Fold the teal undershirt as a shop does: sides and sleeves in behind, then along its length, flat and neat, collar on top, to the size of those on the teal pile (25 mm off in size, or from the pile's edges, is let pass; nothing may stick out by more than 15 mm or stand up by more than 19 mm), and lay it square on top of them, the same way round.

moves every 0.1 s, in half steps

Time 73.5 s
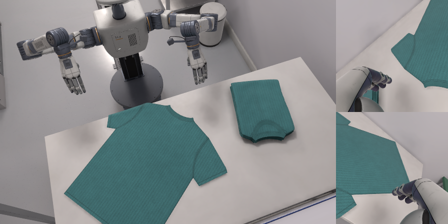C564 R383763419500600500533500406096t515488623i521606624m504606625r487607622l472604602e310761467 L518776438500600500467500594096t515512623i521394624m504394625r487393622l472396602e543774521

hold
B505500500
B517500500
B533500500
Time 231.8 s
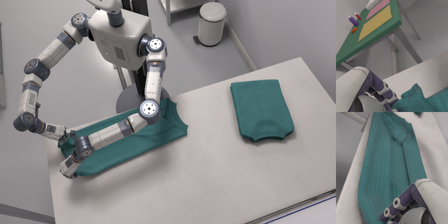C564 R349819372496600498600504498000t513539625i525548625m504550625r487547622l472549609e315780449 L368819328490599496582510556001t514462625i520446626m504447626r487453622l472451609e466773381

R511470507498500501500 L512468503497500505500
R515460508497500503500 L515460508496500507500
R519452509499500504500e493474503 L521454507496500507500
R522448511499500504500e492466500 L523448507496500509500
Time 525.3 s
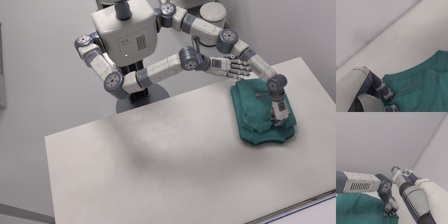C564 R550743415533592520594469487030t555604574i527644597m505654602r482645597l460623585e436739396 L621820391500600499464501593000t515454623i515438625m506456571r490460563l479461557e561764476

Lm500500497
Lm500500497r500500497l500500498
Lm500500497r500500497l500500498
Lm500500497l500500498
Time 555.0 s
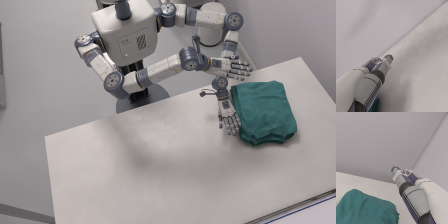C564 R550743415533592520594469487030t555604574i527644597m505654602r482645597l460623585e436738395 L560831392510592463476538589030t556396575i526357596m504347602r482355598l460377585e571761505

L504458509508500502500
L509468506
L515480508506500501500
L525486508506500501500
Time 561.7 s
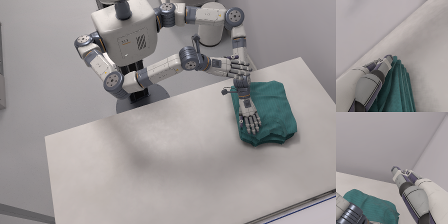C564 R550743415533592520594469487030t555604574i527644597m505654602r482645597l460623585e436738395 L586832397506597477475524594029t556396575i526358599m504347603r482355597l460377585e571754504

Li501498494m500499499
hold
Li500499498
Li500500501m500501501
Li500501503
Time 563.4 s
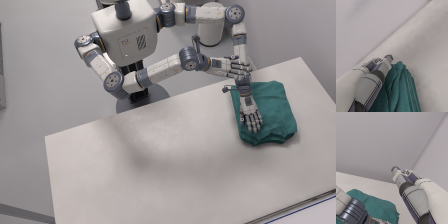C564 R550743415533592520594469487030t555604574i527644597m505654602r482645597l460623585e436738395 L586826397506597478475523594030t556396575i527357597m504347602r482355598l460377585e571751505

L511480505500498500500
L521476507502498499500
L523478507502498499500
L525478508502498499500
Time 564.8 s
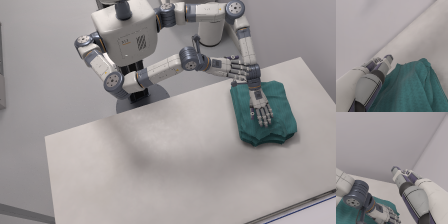C564 R550743415533592520594469487030t555604574i527644597m505654602r482645597l460623585e436738395 L597816401508598482472519594030t556396575i527356596m504347602r482355598l460377585e571747509

L514506501496498499500
L522508501492498500500
L529512501490498500500
L531516501488496499500
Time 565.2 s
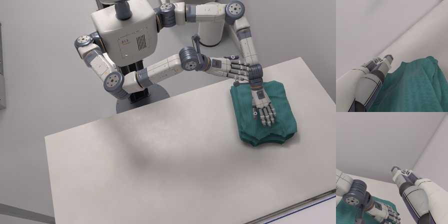C564 R550743415533592520594469487030t555604574i527644597m505654602r482645597l460623585e436738395 L601817401509597477471524593030t556396575i527356596m504347602r482355598l460377585e571749510

L533520500488496497500
L531524497488498497500
L530524495488498499500
L526524494490498498500
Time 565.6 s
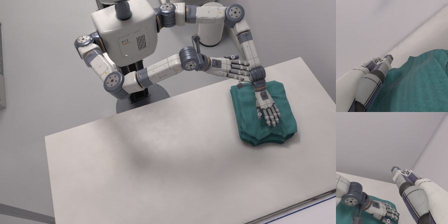C564 R550743415533592520594469487030t555604574i527644597m505654602r482645597l460623585e436738395 L608822401510595469469533589030t556396575i527356596m504347602r482355598l460377585e571754509

L520524494493500496500
L514520495494500499500
L509514498496500499500
L504506499
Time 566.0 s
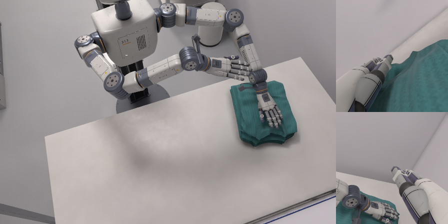C564 R550743415533592520594469487030t555604574i527644597m505654602r482645597l460623585e436738395 L611826399512593465470537588030t556396575i527356596m504347602r482355598l460377585e571760508

hold
hold
hold
L500502498
L501506496
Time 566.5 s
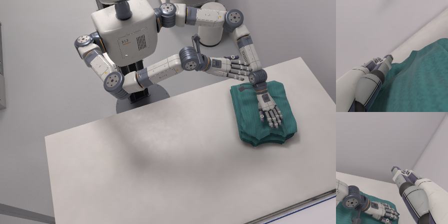C564 R550743415533592520594469487030t555604574i527644597m505654602r482645597l460623585e436738395 L612827399512593465470537588030t556396575i527356596m504347602r482355598l460377585e571761508

L501510494
L500510492
L500510492
L500508492
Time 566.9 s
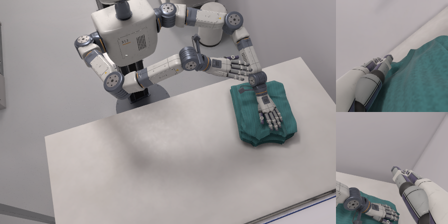C564 R550743415533592520594469487030t555604574i527644597m505654602r482645597l460623585e436738395 L612829398512593465470537588030t556396575i527356596m504347602r482355598l460377585e571763506

L501508494
L501510494
L501510494
L499510494
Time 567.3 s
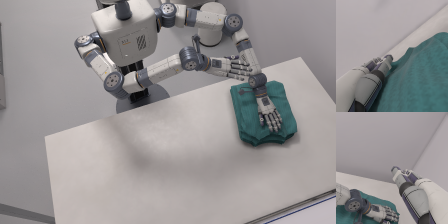C564 R550743415533592520594469487030t555604574i527644597m505654602r482645597l460623585e436738395 L612831396512593465470537588030t556396575i527356596m504347602r482355598l460377585e570765505

L500508492
L500508492
L501510494
L501510494
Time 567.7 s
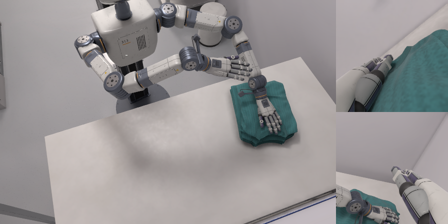C564 R550743415533592520594469487030t555604574i527644597m505654602r482645597l460623585e436738395 L612832395512593465470537588030t556396575i527356596m504347602r482355598l460377585e570767503

L501510494
L499510496
L500512498
L500512500
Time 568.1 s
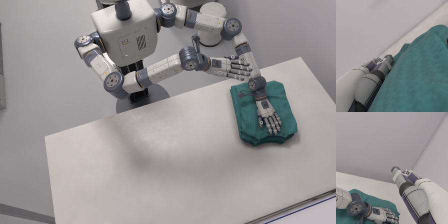C564 R550743415533592520594469487030t555604574i527644597m505654602r482645597l460623585e436738395 L612834394512593465470537588030t556396575i527356596m504347602r482355598l460377585e569769502

L500514500
L500514500
L500516500
L500518498t499499500l500501502
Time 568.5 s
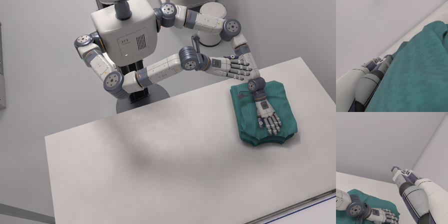C564 R550743415533592520594469487030t555604574i527644597m505654602r482645597l460623585e436738395 L612836394513592464470538587030t556396575i527356596m504347602r482354596l460376583e569771502

L500522498
L500524500503500503500
L498526500t498499500r500503503l500503504
L498530500t496498500i500501501r500503504
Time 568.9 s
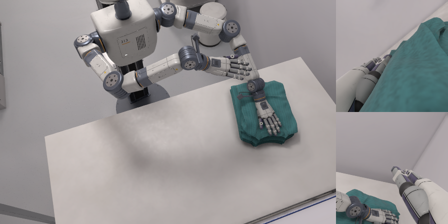C564 R550743416533592520594469487030t555604574i527644597m505654602r482645597l460623585e436738395 L612837394514592462470540587030t555396574i527356596m504346601r482353595l460375582e569773502

L500534500r500504504
L500538500m500502502r500505505
L505506497502500500500t497499500r500505506
Lt501501500m500502503r500505506l500504505
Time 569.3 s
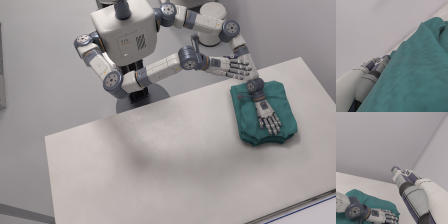C564 R550743415533592520594469487030t555604574i527644597m505654602r482645597l460623585e436738395 L613836393516591461471542586028t552394574i527356597m505347602r483355598l460376584e568774502

Lt503501500r500504505l500504504
L498510501503500505500t505502500m499500500
Ll500505504
Lt502502501m500500499
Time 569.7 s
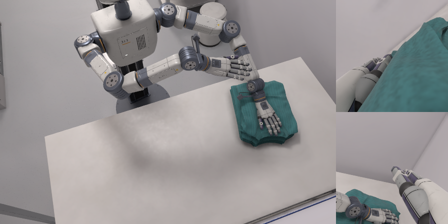C564 R550743415533592520594469487030t555604574i527644597m505654602r482645597l460623585e436738395 L613836393515591461471542586029t556396574i527357597m504347602r482356598l460378585e569773502

hold
hold
Lt501500500
Lr500502502
hold
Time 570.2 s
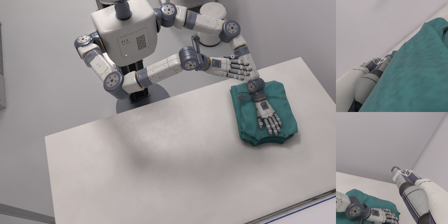C564 R550743415533592520594469487030t555604574i527644597m505654602r482645597l460623585e436738395 L613836393515591461471542586030t557397575i527357597m504347602r482356598l460378585e569773502

Lt499499500
Ll500503504
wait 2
Lt499500500
hold
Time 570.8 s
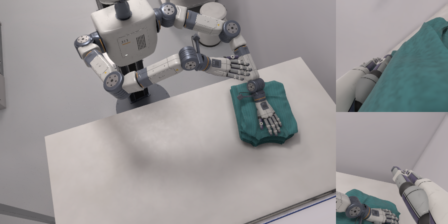C564 R550743415533592520594469487030t555604574i527644597m505654602r482645597l460623585e436738395 L613836393515591461471542586029t555396574i527357597m504347602r482355598l460377585e569773502

L500506502
L500498502
L500486502
L500476502
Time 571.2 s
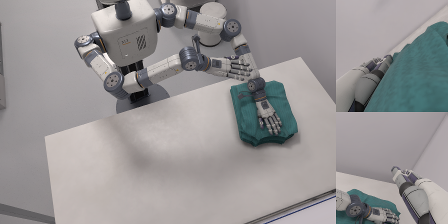C564 R550743415533592520594469487030t555604574i527644597m505654602r482645597l460623585e436738395 L613834393515591462471541586030t555396574i527357597m504347602r482357599l460380588e569771502

L500468500r500500501
L500462500r500498498l501500500
L500462500l500497497
L500464500
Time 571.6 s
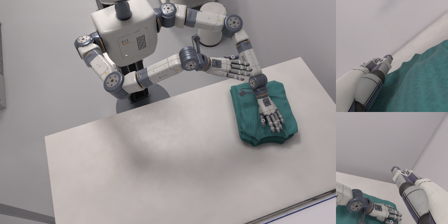C564 R550743415533592520594469487030t555604574i527644597m505654602r482645597l460623585e436738395 L613827393514591462470541586030t555396574i527357597m504347602r483358601l460379587e570765503

L500468500r500501500e504472501
L500474500r500497496l500499499
L500484500
hold
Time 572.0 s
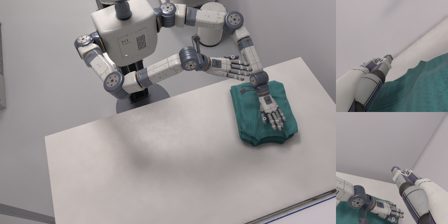C564 R550743415533592520594469487030t555604574i527644597m505654602r482645597l460623585e436738395 L613822393514591462470540586030t555396574i527357597m504347602r483358602l460377585e571760504

hold
L505500505
L509500512
L517500523500498500500
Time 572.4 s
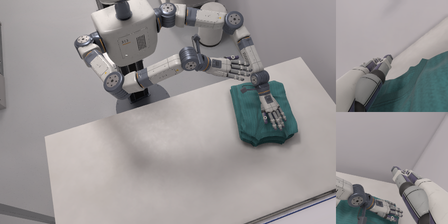C564 R550743415533592520594469487030t555604574i527644597m505654602r482645597l460623585e436738395 L614822395514592462470540586030t555396574i527357597m504347602r483358601l460377585e571761505

L523500526
L528500531500496502500
L531502534500496502500
L535504535498496500500
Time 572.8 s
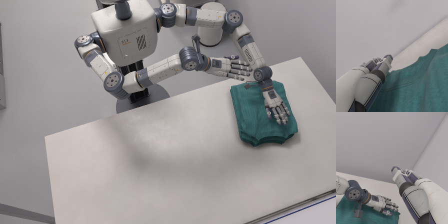C564 R550743415533592520594469487030t555604574i527644597m505654602r482645597l460623585e436738395 L619822401514592462468540586030t555396574i527357597m504347602r483358601l460377585e571764510

L535508533
L530514528498498500500
L526518522498498500500
L521516517498498500500
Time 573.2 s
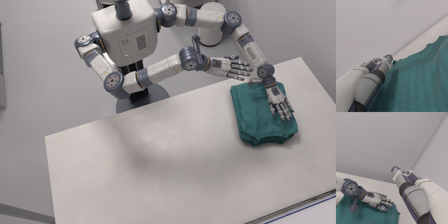C564 R550743415533592520594469487030t555604574i527644597m505654602r482645597l460623585e436738395 L626825407515591461467542585030t555396574i527357597m504347602r483358601l460377585e570769513

L516510512
L507506506
hold
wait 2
L500502500
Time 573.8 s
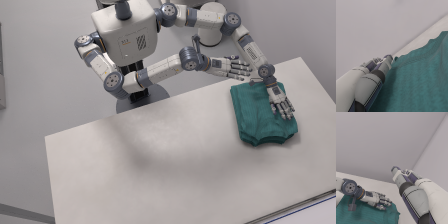C564 R550743415533592520594469487030t555604574i527644597m505654602r482645597l460623585e436738395 L628826409516591461466542584030t555396574i527357597m504347602r483358601l460377585e570771514

L500508500
L500512500
L500512500
L498510500500500498500
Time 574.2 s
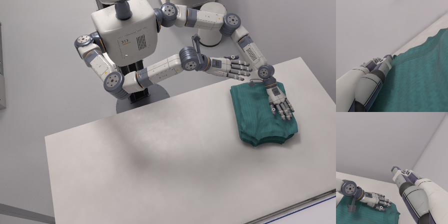C564 R550743415533592520594469487030t555604574i527644597m505654602r482645597l460623585e436738395 L628828409516591461466542584030t555396574i527357597m504347602r483358601l460377585e570773513

L498512500
L500512500
L500512500r500501500
L498510500r499497496
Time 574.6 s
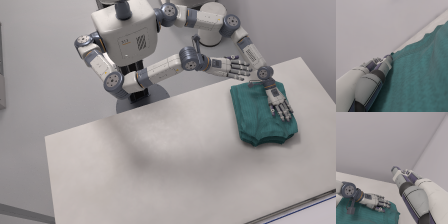C564 R550743415533592520594469487030t555604574i527644597m505654602r482645597l460623585e436738395 L628831409516591461467542584030t555396574i527357597m504347602r483359602l460377585e569774513

L498510500
L498510500
L498512500
L500512500r500497496
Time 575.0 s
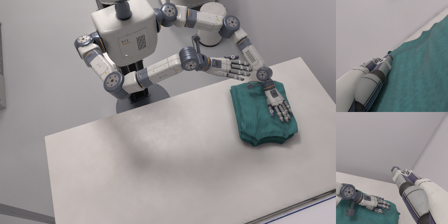C564 R550743415533592520594469487030t555604574i527644597m505654602r482645597l460623585e436738395 L627833409517591461467542584030t555396574i527357597m504347602r482358601l460377585e569776513

L498512500502500500500
L498512500
L498512500
L498514500r500497496
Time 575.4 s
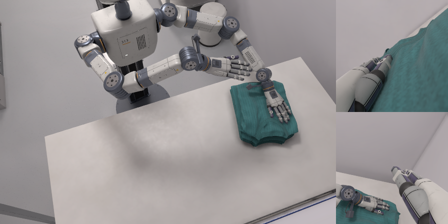C564 R550743415533592520594469487030t555604574i527644597m505654602r482645597l460623585e436738395 L627835409517591462466542584030t555396574i527356596m504347602r483358601l460377585e569777512

L498516500r500500499
L498518500r499496494
L498520500i500503503r500499498
L500524500i500503504m500500501r499496493
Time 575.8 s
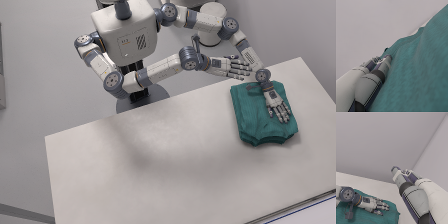C564 R550743415533592520594469487030t555604574i527644597m505654602r482645597l460623585e436738395 L627836409517590460466543584031t555396574i526354594m504346601r483357600l460377585e568779512

L500526500i501504505r500499496
L498530500r499499495
L498532500t502501501i501506507r499498494
L500536502m500502502r499498495
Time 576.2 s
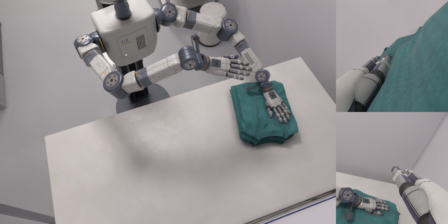C564 R550743415533592520594469487030t555604574i527644597m505654602r482645597l460623585e436738395 L627837409517590459466544583031t554395573i527353593m504345600r482355594l460377585e568781512

L500538500t502502502i501507508r500499500
L500542500t502502503i500508509m500503503r501501504
L504506499500500500500i500509510
Lt502503504i500509510r500502504
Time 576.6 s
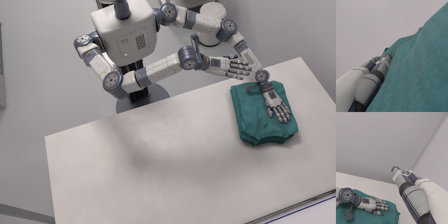C564 R549743415533592520594469487030t555604574i527644597m505654602r482645597l460623585e436738395 L627836408517589457466546582030t556396574i526355595m505347602r482354595l460377585e567782512

L505512497504500501500i501508509m500502503
Lm500500501r500501501
hold
Li499507507
